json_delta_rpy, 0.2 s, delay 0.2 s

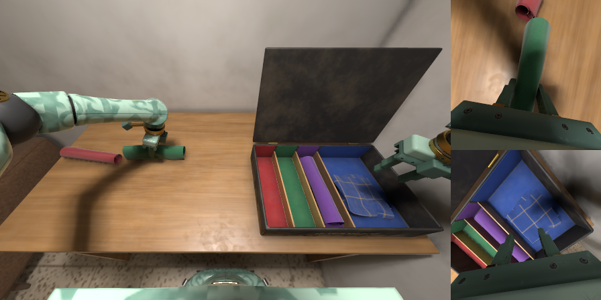R 386 -462 168, 17 0 -99, -50 -86 -8, 49. L 577 301 43, 1 35 -93, 100 -1 1, 41. Base. Head 0 50. Camera 168 0 529, 64 0 -77, 0 -100 0

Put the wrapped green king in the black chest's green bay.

{"left": {"position": {"x": -7.5, "y": -14.1, "z": 17.5}, "rotation": {"roll": 0.0, "pitch": 0.2, "yaw": -2.6}, "grip": 0.35}}
